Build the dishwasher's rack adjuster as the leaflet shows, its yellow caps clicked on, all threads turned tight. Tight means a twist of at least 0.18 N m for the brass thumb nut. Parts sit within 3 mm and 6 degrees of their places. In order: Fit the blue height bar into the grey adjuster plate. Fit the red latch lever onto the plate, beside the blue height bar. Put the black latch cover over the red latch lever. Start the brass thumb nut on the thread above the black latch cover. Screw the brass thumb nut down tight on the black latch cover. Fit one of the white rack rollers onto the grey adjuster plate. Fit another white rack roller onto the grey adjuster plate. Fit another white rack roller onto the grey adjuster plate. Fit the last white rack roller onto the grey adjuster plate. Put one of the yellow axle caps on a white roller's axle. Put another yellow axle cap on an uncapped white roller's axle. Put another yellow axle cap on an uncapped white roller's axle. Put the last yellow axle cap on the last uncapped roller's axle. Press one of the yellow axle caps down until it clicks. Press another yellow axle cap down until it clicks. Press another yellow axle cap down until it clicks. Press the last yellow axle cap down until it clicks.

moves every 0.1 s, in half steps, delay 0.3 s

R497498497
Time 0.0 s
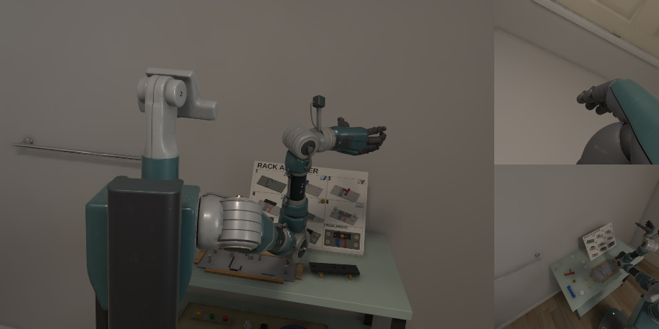C513 R582534534543484589590515459096t515488623i521606624m504606625r487607622l472604602e538618525

hold
Ri501500500r500489501l500498501
Ri502500500m501500500r500458494l502476507
Rm502500500r502437467l506446496
Rm502500500r503449447l507439468
Ri501500500r502476456l505461455
Rr501496479l501489465
Rl500501483
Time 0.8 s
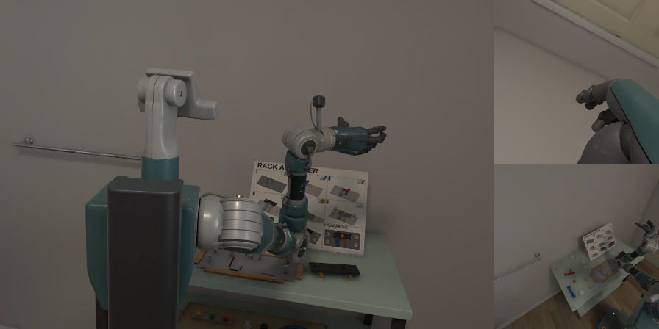C513 R582534534543484589590515459096t515488623i523605624m505606625r488563614l474577609e538618525

Rr500500498
Rr500501496l501500497e477500511
Re441490533
Rr500500498e413480545
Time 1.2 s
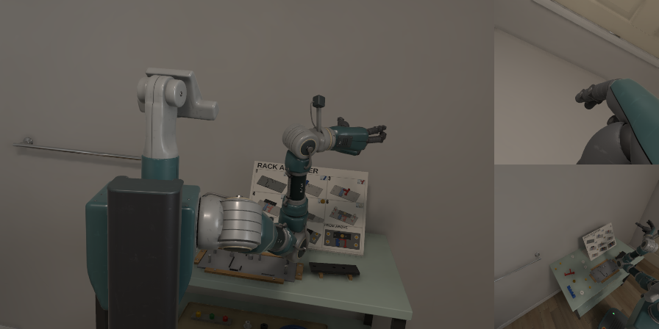C513 R582534534543484589590515459096t515488623i524605624m506606625r490539570l478539563e538618525

Rr500500499e405470544
R497496497e402464541
Re402456535
Re405452527
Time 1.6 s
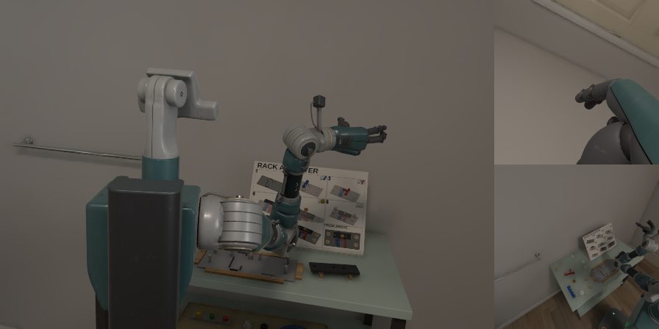C513 R582534534543484589590515459096t515488623i524605624m506606625r490540567l479539560e528615531

R497498495e408448522
Re413442515
Re413436509
Re434450503
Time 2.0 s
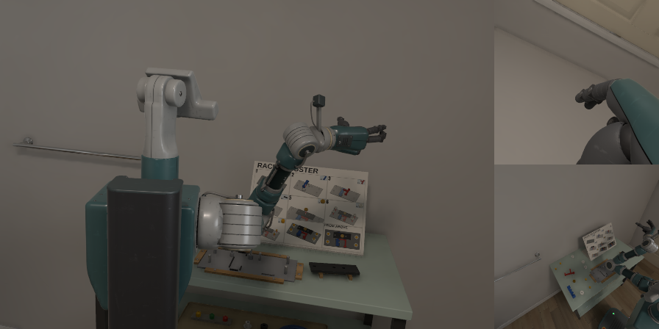C513 R582534534542484589590514460096t515488623i524605624m506606625r490540566l479539560e508606539

hold
hold
hold
hold
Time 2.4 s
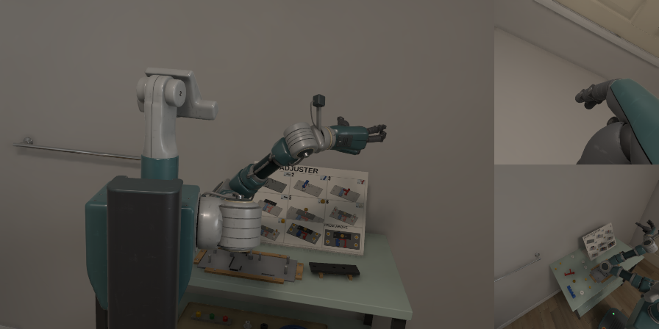C513 R581534534542484589590514460096t515488623i524605624m506606625r490540566l479539560e491594541

hold
R497494497
R497484497e498484499
R499472497e496472499
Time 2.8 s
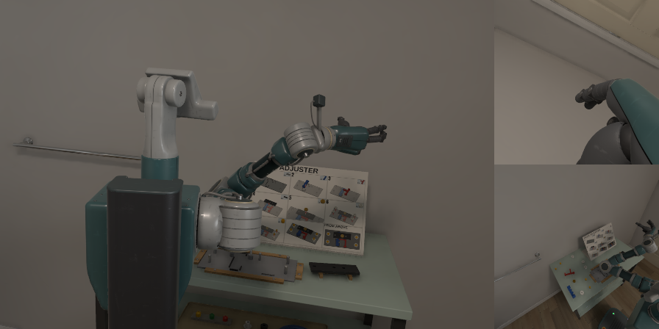C513 R582534534543484589590515459096t515488623i524605624m506606625r490540566l479539560e490593541

R497460497e498462499
R497452497e502456501
R497444497e504448501
R499444497e502448501
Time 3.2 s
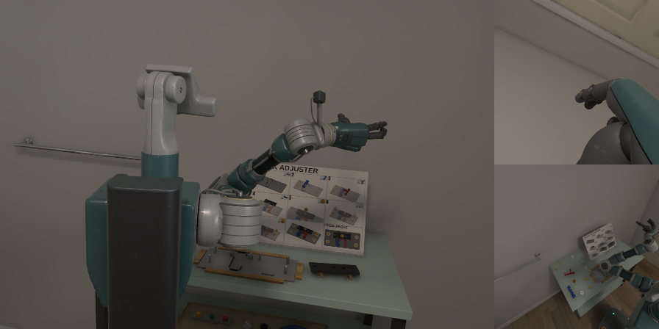C513 R582531534543484589590515459096t515488623i524605624m506606625r490540566l479539560e490590541

R497448497e502452501
R497456497e500460500
R497458497e500462500
R499456497e500460500
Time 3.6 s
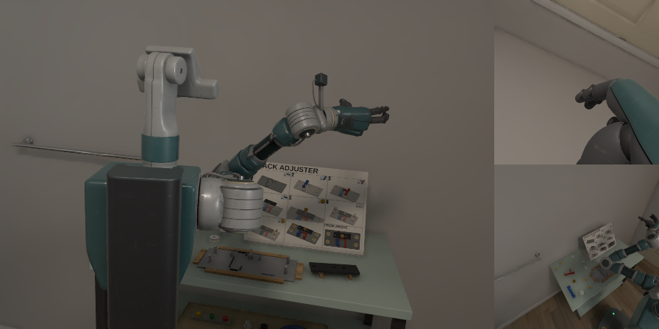C513 R582521534543484589590515459096t515488623i524605624m506606625r490540566l479539560e490579541

R497454497e500458500
R497456495e500458500
R497458495e500462500
R497452497e502458501
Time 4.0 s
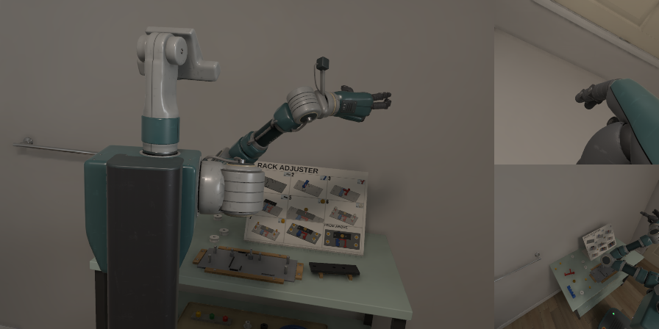C513 R582512535543484589590515459096t515488623i524605624m506606625r490540566l479539560e490570541

R497456497e503458499
R497458497e500460500
R497462497e500466500
R497462497e500466500
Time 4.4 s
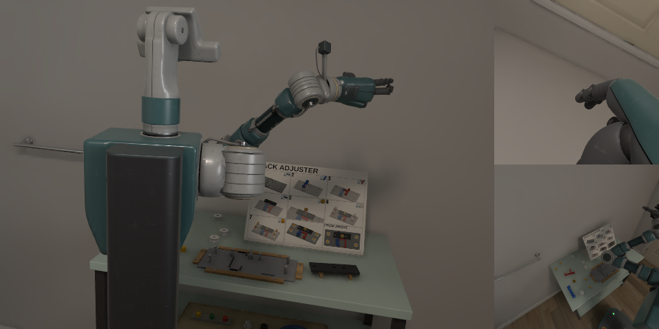C513 R582502534543484589590515459096t515488623i524605624m506606625r490540566l479539560e490561541

R497468497e501472498
R497478497e499482497
Re501494498
hold
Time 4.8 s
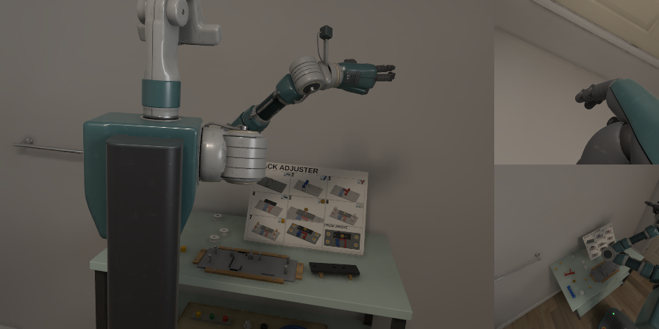C513 R582494534543484589590515459096t515488623i524605624m506606625r490540566l479539560e490551541

hold
hold
hold
B500501502
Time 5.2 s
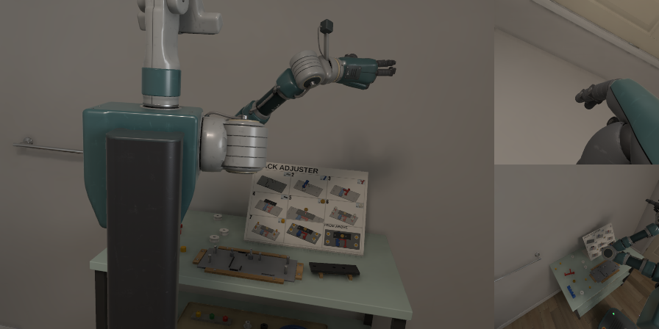C513 R582492534543484589590515459096t515488623i524605624m506606625r490540566l479539560e490551541

B502505511
B505512525
B508520542
B510527556
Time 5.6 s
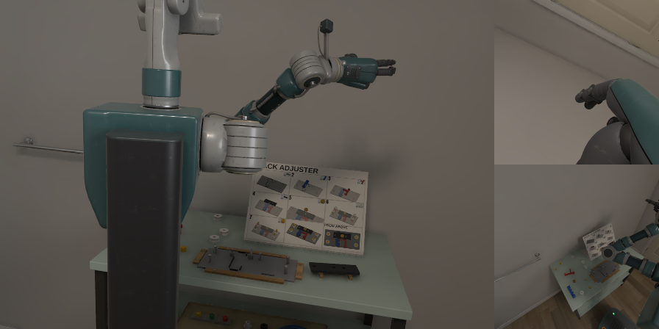C513 R581492535542484589590515460096t515488623i524605624m506606625r490540566l479539560e488551542

B511532566
B512535572
R503498492 B512536574
B512534572
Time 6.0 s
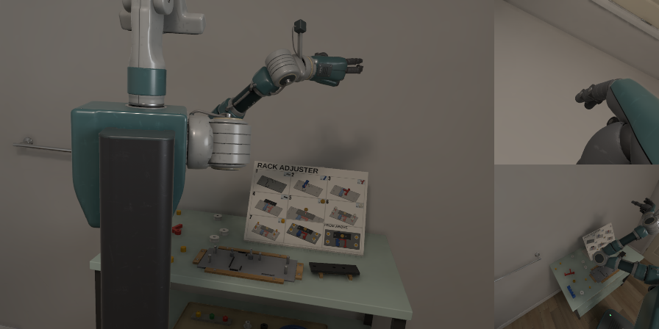C513 R559492553531484594595515472096t515488623i524605624m506606625r490540566l479539560e471551546

B511531566
B509527556
B507521543
B505513528
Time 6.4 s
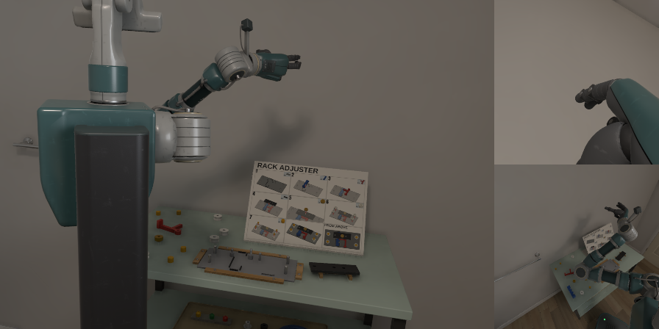C513 R519492574511484598599515492096t515488623i524605624m506606625r490540566l479539560e435550550

hold
hold
hold
hold
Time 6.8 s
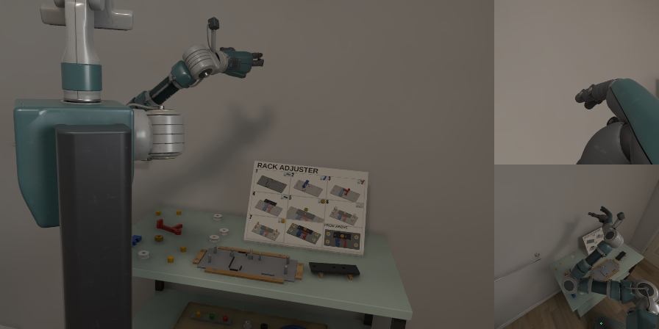C513 R495492582499484599599515503096t515488623i524605624m506606625r490540566l479539560e411550549

hold
hold
hold
hold
